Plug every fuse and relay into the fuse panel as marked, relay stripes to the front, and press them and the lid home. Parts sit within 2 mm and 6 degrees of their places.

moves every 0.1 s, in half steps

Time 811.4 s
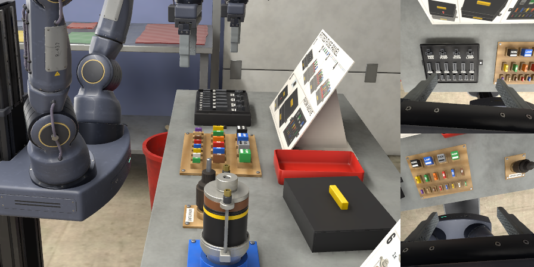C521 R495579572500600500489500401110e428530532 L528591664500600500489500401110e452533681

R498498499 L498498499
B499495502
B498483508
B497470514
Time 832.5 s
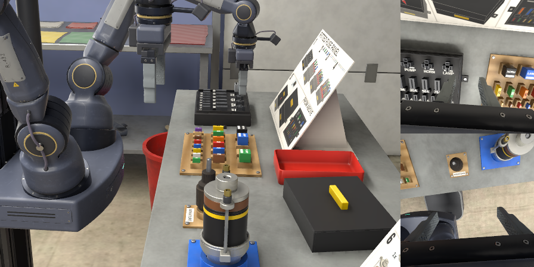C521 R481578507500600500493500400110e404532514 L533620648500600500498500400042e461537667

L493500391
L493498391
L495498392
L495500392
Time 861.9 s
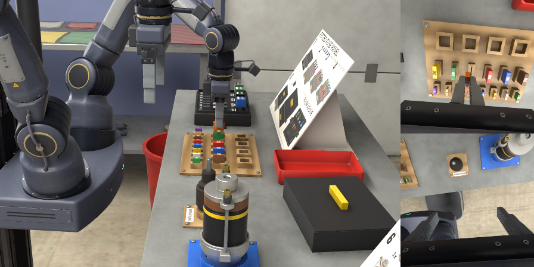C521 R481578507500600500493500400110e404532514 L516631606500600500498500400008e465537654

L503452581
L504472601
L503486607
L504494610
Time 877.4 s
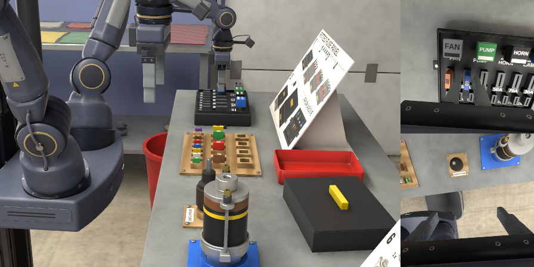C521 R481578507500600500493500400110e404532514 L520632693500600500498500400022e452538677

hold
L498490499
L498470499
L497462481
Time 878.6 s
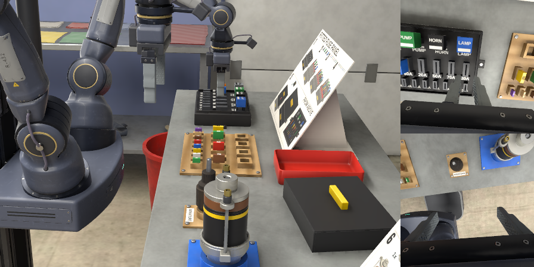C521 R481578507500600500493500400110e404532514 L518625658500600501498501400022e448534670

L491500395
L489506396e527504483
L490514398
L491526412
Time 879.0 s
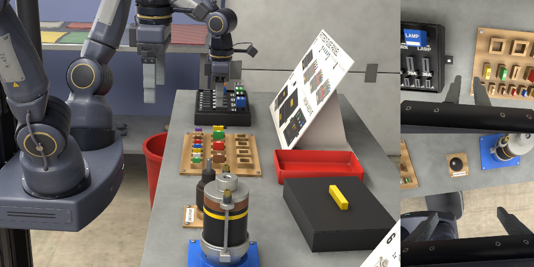C521 R481578507500600500493500400110e404532514 L517626636500600501498501400022e454534666

L494540430
L494548456
L497550481
L497542497
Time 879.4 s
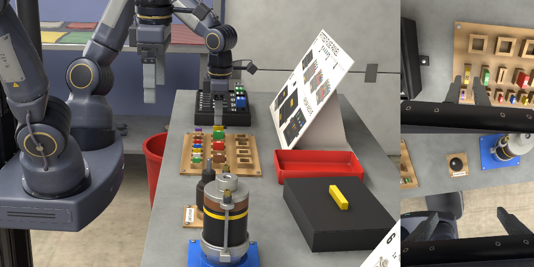C521 R481578507500600500493500400110e404532514 L516636623500600501498501400022e461536661

L497530501
L497516501
L499506502
hold
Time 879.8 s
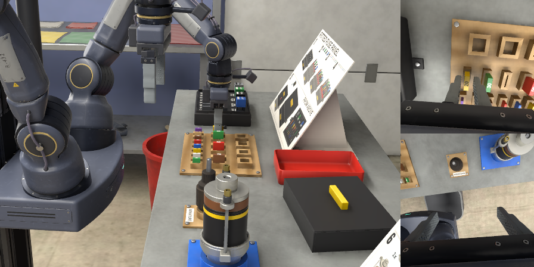C521 R481578507500600500493500400110e404532514 L516641623500600500498500400022e464537661

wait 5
L499500502
hold
hold
hold
L497498501500500500478
hold
hold
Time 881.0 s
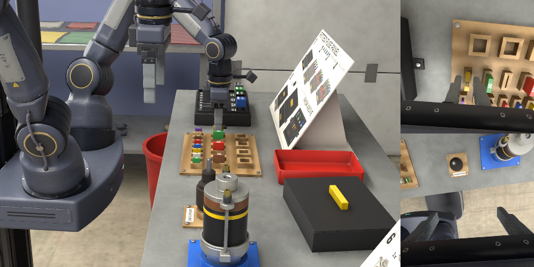C521 R481578507500600500493500400110e404532514 L516641623500600500498500400016e464537661

hold
hold
hold
L499488502
L499470502
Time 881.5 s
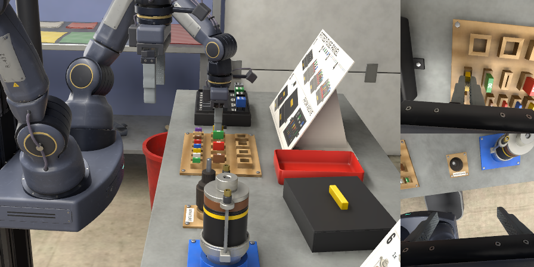C521 R481578507500600500493500400110e404532514 L516640623500600500498500400008e463537661

L499450508
L499436523
L502436548
L505452578
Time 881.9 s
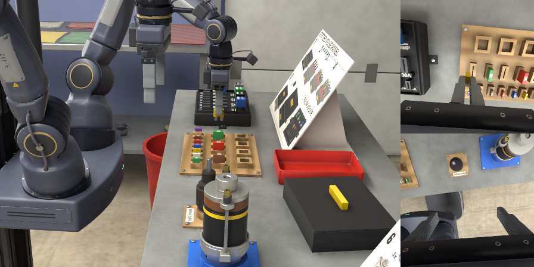C521 R481578507500600500493500400110e404532514 L516628628501600500498500400008e456534664

L505472597
L505484608
L506494606
L508498607
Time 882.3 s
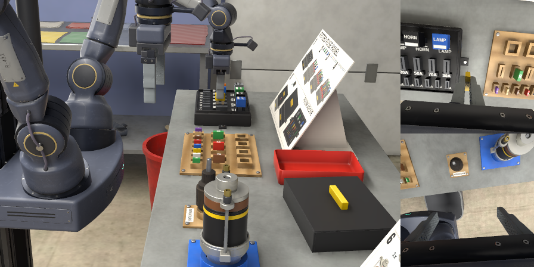C521 R481578507500600500493500400110e404532514 L518624647500600500498500400008e449534670

L506500606
L505500604500500500500
L504500599
L504500586
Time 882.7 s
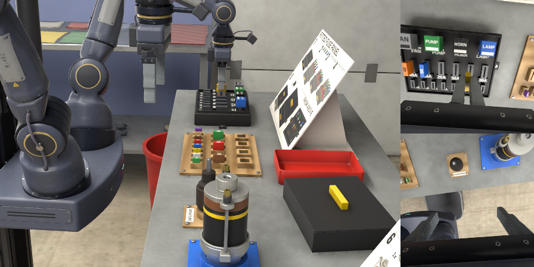C521 R481578507500600500493500400110e404532514 L519624670500600499498499400008e448535674

L503504571
L502510557
L502516538
L499518517
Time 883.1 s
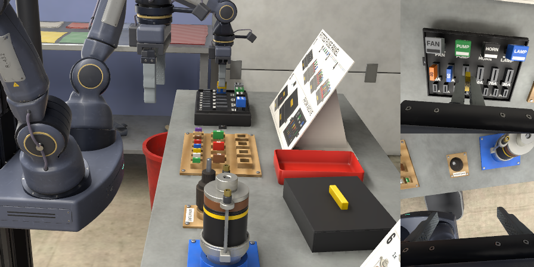C521 R481578507500600500493500400110e404532514 L520626685500600500498500400008e449536676

L498514504
hold
hold
hold
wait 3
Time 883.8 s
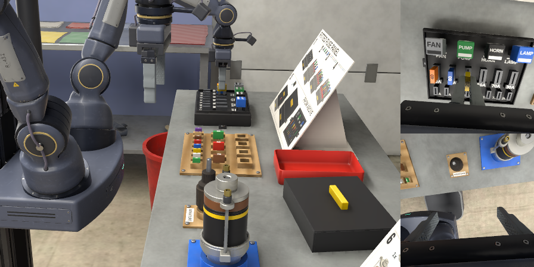C521 R481578507500600500493500400110e404532514 L520628685500600500498500400008e450536676

hold
L496502498
L496504498
L498508499
L498512499
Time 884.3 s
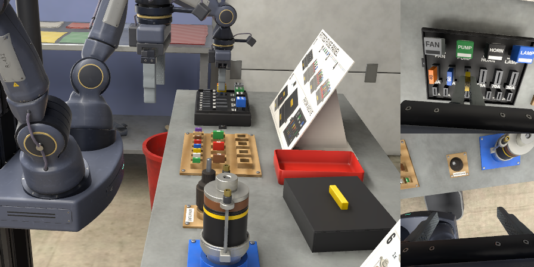C521 R481578507500600500493500400110e404532514 L520629685500600500498500400008e450536676

L498518499
L498524499
L496524498
L498522499
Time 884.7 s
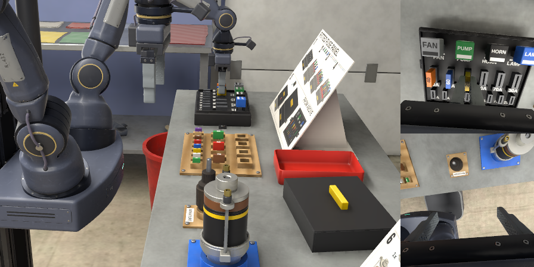C521 R481578507500600500493500400110e404532514 L520632685500600500498500400008e452537676

L498518499
hold
hold
L498506499
L498498499
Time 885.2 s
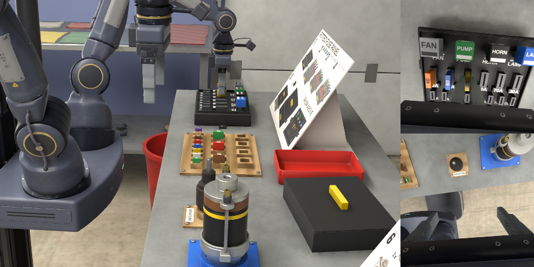C521 R481579507500600500493500400110e404532514 L520633685500600500498500400008e452537676

L498496499
hold
hold
L498496499500500500514
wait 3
